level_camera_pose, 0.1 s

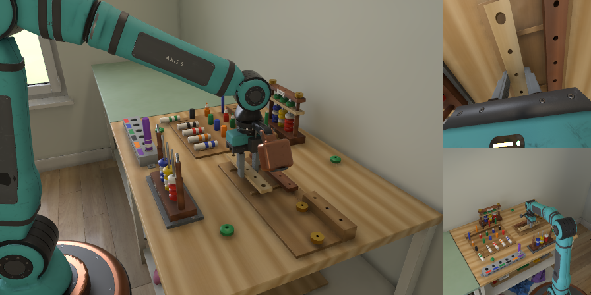R 66 456 764, 0 100 0, 92 0 39, 31. Base. Camera 1258, -1 45 89, 100 1 0
R517614441500600500592500539031 B500500500

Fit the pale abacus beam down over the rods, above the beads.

R510602439500600500592500539000
